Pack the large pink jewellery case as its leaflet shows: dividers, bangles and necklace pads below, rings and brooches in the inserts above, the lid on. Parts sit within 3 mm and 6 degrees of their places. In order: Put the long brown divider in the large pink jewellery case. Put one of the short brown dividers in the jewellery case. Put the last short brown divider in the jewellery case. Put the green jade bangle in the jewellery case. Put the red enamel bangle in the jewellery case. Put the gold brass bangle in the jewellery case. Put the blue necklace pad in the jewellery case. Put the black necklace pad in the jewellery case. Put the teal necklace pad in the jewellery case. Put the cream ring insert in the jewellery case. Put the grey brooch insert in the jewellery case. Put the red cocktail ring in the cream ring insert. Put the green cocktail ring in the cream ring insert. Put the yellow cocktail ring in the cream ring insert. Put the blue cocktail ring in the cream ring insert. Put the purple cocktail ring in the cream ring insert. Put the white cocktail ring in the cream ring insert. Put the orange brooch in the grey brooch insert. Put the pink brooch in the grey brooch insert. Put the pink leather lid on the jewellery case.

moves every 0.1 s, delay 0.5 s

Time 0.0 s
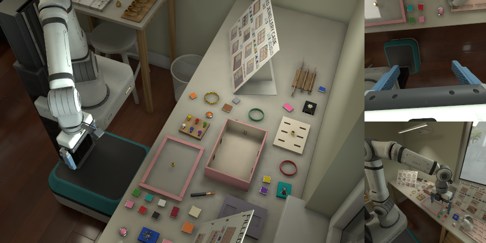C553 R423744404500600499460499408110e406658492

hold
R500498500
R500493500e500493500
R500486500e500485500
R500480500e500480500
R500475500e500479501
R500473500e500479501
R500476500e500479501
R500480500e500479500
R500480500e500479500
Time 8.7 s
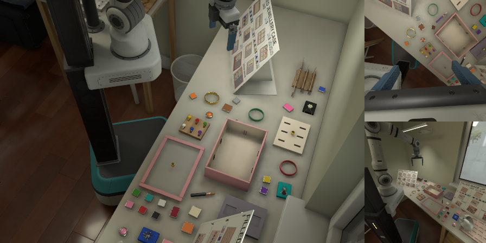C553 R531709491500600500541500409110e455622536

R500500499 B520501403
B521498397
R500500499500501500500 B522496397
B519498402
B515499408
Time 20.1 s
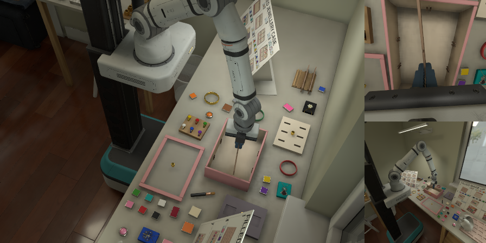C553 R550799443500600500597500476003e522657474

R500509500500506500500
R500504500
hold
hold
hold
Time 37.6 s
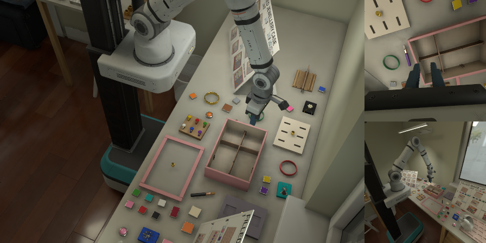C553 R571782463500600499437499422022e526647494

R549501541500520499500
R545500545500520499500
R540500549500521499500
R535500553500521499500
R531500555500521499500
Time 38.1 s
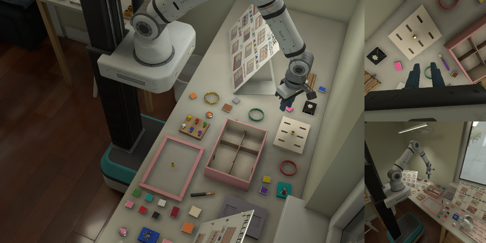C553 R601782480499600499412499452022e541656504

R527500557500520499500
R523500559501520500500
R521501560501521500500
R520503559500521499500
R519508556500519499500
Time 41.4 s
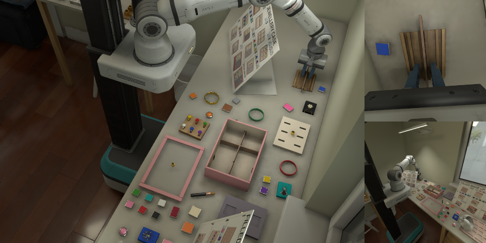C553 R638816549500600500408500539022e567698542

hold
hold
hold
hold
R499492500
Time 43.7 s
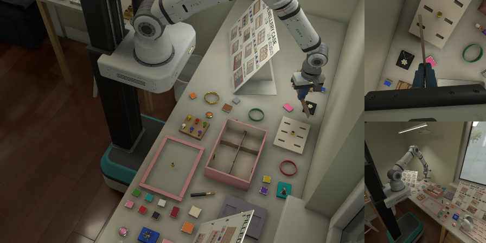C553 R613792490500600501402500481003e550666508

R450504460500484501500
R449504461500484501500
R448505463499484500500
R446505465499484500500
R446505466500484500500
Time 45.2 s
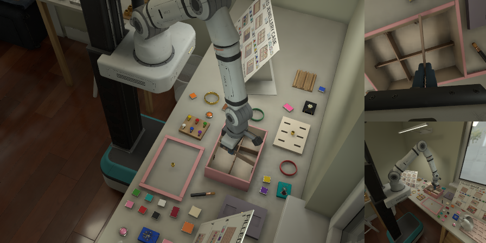C553 R542799436500600500442500419003e516657471

R500512500499499500500
R500514499500494500500
R500513498500489499500
R499514498500487499500
R499513498500487500500
R499510499500491500500
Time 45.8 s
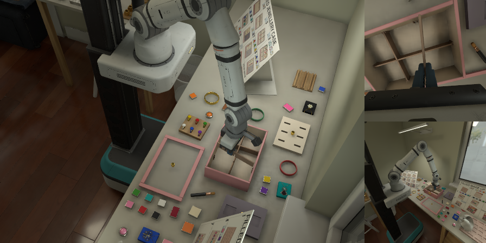C553 R542801436500600500442500418003e517658470

R500504499
R500502500
hold
hold
hold
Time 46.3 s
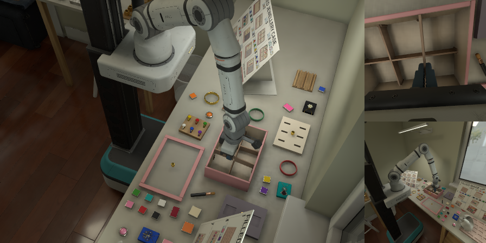C553 R542807436501600500459500409003e519663466

R500501500
R500502500501500500500
R500503500
R500503500
R501503500
hold
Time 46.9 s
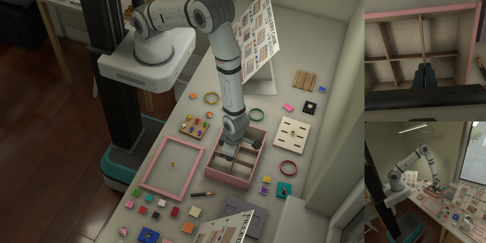C553 R542808435501600500460500408003e519664466

R500502500
R500501500
hold
hold
R501503500
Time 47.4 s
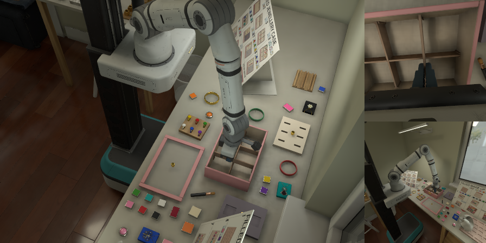C553 R542810436501600500460501408003e519665465

R501506500
R500508500501500500500
R500507500
R500505500
R501503500
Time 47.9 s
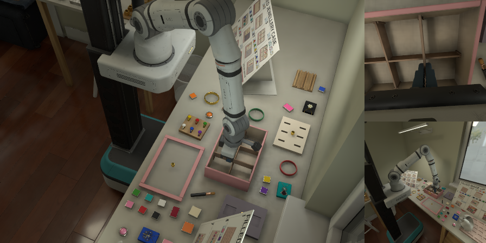C553 R542810436501600501460501408003e520666465

hold
hold
hold
R500503500
R500506500
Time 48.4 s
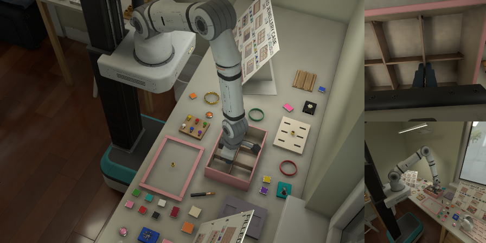C553 R542813436501600501460502408003e520668463

R500507500
R500505500500500500515
R500503500500500500513
hold
hold
hold
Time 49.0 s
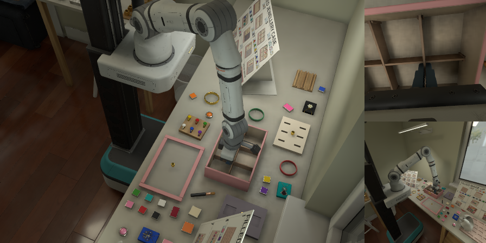C553 R542815436501600501460502408003e521670463

R500499500
hold
hold
hold
R500493500
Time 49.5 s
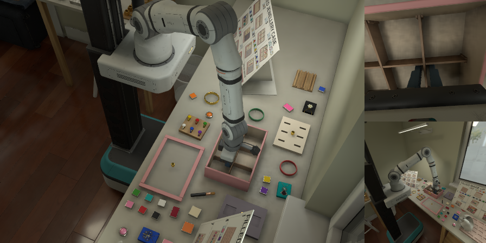C553 R542816436501600501460502408016e521670462

R500484500
R500471500
R500462501
R502462506
R506469513500500500508
R515481527
R524492541500500501500
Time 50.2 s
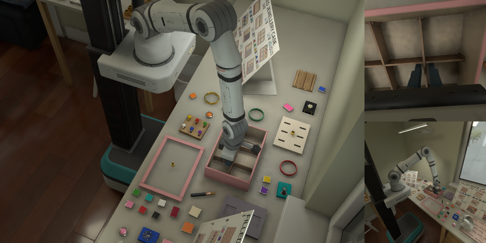C553 R542812436501600501460502408016e519665465

R528499549
R529503550
R529505550500500500500
R528506551
R529507551
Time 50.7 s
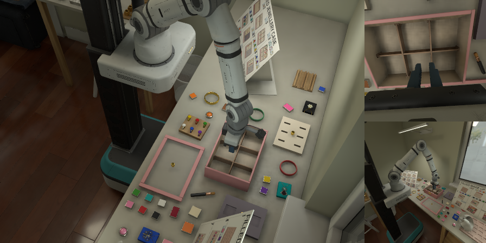C553 R549796446501600501460501408024e520654477

R528507550500500500500
R527506547
R525505543
R518504531
R511502519
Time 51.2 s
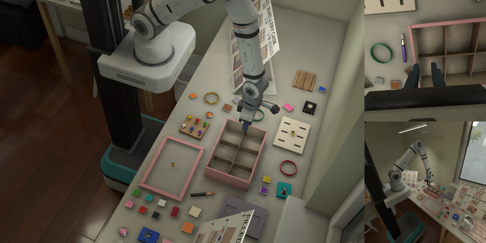C553 R565799474500600500460500408024e533654493

R505501509500500500500
hold
hold
hold
hold
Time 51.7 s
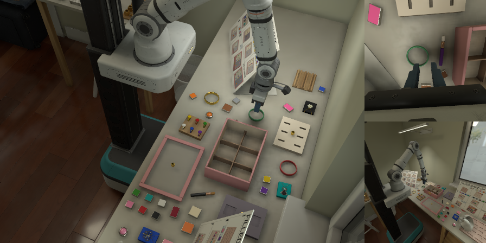C553 R576801493500600500460500408024e541656506

hold
R500506501
R500513502
R500522504
R501528504
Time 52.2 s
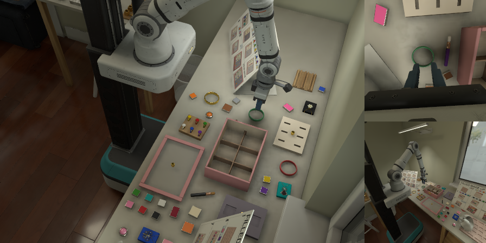C553 R576801494500600500460500408024e542656506

R500529503
R500526501
R500519501
R500512500500500500515
R500505500
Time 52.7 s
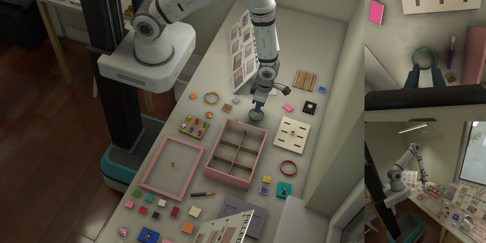C553 R576810495500600500460500408024e547663505

hold
hold
hold
R500500500
hold
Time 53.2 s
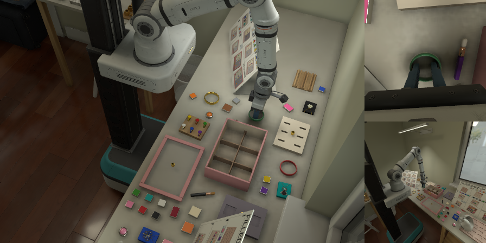C553 R576819495500600500460500408030e552671504

hold
R500491500
R500480500
R499463498
R498451494
R494451478
R490460461
R486476447
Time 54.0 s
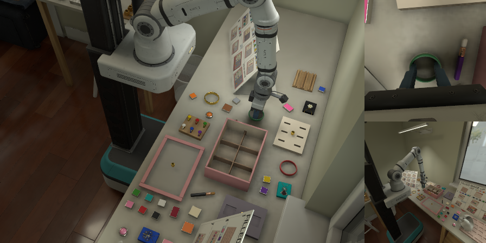C553 R577815495500600500460500408036e550667505

R485490441500500500500
R485502442
R487511448
R492524464
R496534480
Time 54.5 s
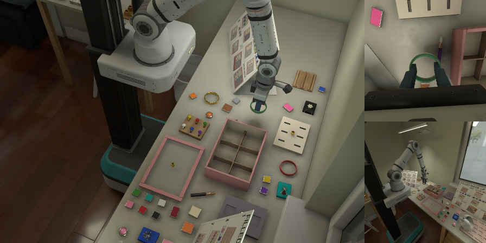C553 R573794483500600500460500408036e534652499

R498532493
R499523498
R500512500
hold
hold
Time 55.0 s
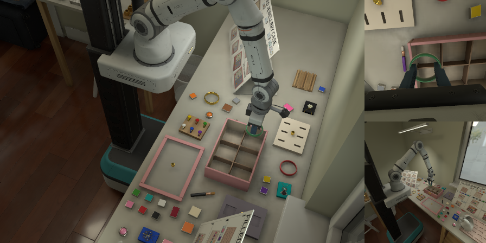C553 R567800458500600500460500408036e533660483

hold
hold
hold
R502503501
R503506502
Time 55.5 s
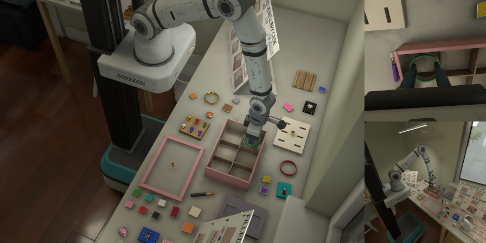C553 R566809457500600500460500408036e535665481

R503510502
R501513501
R499515500
R499513500
R500510500
R500506500
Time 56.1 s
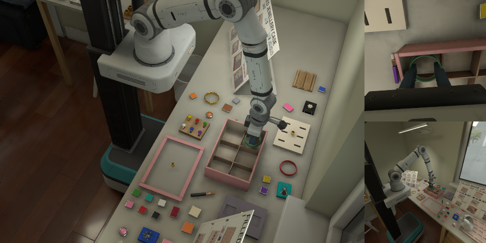C553 R568812458500600500460500408036e537667481

R500503500
hold
hold
R500500500500500500490
hold
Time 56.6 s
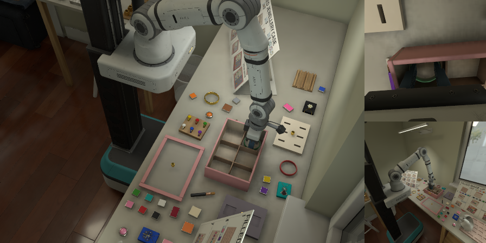C553 R567817458500600500460500408036e539672479

hold
hold
hold
hold
R500493500
R499483500
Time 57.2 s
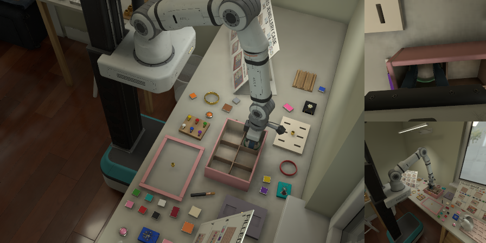C553 R567818458500600500460500408026e540672479

R499469500
R500459500
R504459497
R509468492500500500497
R523482480
R536494469
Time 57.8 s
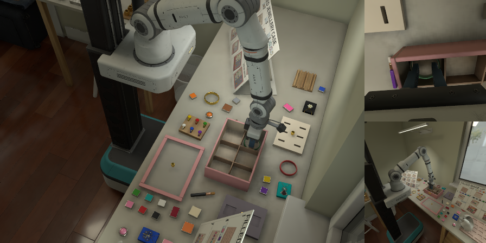C553 R567811458500600500460500408026e537666481

R544503462
R545507461
R543508463
R539509466
R529507474
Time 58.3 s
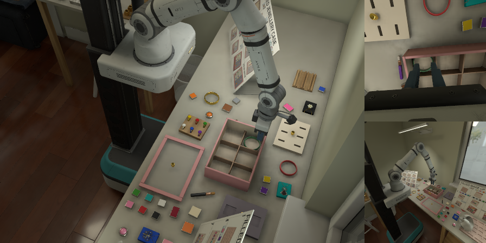C553 R579797447500600500460500408023e534662483

R518504484
R509501493
hold
hold
hold
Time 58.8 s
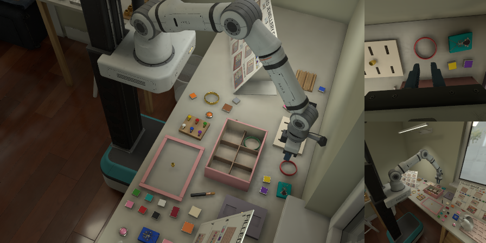C553 R597801431500600500460500408023e542681475

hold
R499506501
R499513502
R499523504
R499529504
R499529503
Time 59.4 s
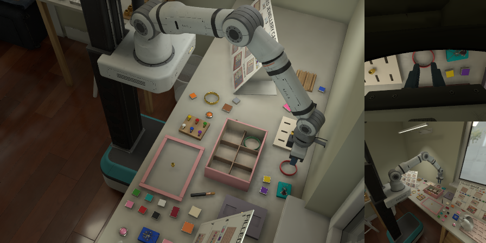C553 R599801429500600500460500408023e543683474

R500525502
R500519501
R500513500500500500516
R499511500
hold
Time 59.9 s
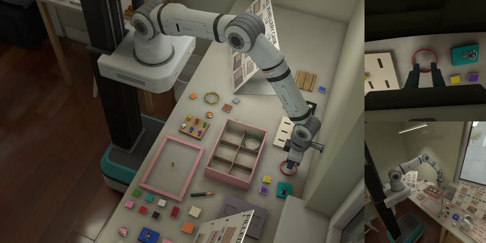C553 R599813431500600500460500408023e545690473

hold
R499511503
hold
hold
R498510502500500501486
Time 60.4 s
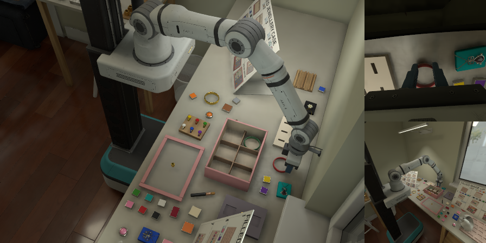C553 R599816430501600500460500408038e546693472

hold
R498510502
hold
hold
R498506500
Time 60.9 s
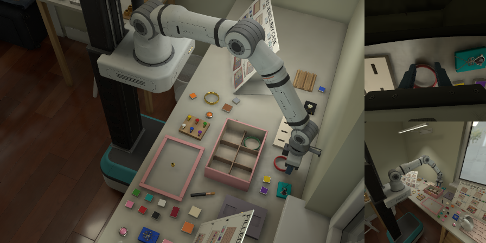C553 R599817430501600500460501408037e546693472

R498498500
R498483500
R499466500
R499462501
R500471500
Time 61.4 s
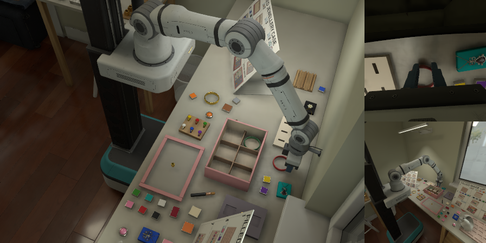C553 R599816431501600501460501408025e546693472

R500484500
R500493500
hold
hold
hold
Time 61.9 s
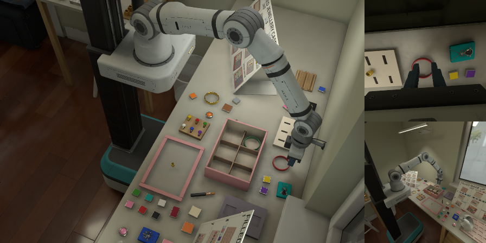C553 R599803431501600500460500408024e543683475

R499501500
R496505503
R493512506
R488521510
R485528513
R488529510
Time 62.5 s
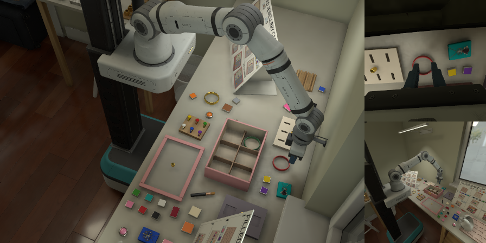C553 R599802431500600500460500408024e542682475

R494527505
R499521501
R500514500500500500514
R500506500
hold
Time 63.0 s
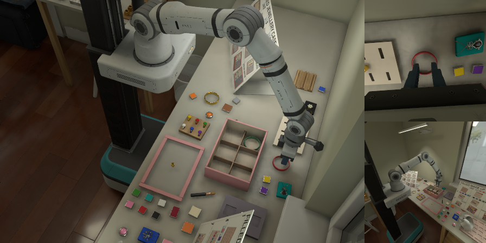C553 R593813436500600500460500408024e544684474

hold
hold
hold
R500492500
R500482500
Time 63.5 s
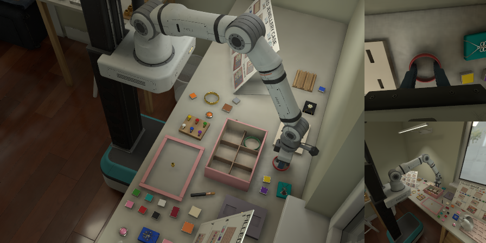C553 R593819436500600500460500408036e545689473

R499466500
R496454501
R482451502
R467456503
R452472504
R444488505
R444502506
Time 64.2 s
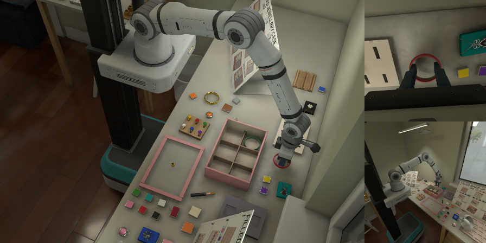C553 R593809436500600500460500408036e542679476

R450511505
R467524503
R484533501
R495531501
R498521500
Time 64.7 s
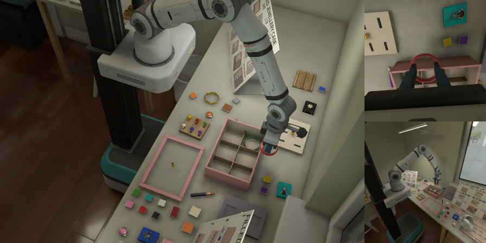C553 R571794438501600500460500408036e527660477

R499510500
hold
hold
hold
hold
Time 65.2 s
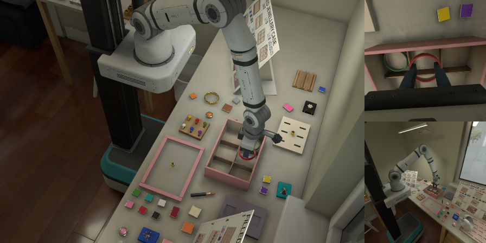C553 R559807440500600500460500408036e528666471

R501503500
R503506499
R502511499
R501514499
R500515500
R500513500
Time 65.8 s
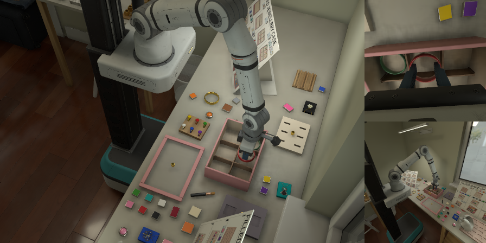C553 R559809440500600500460500408036e529667471

R500510500
R500506500
hold
hold
R500500500500500500490
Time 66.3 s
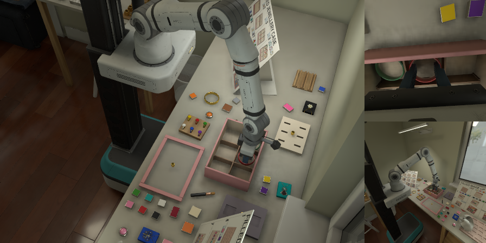C553 R559815439500600500460500408036e531673469

hold
hold
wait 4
R499500500500500500497
hold
hold
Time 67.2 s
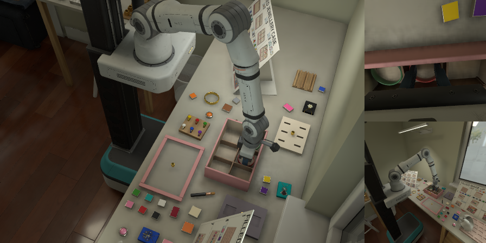C553 R560818439500600500460500408034e532674468

hold
hold
hold
R500493500
R500485501
R500472501
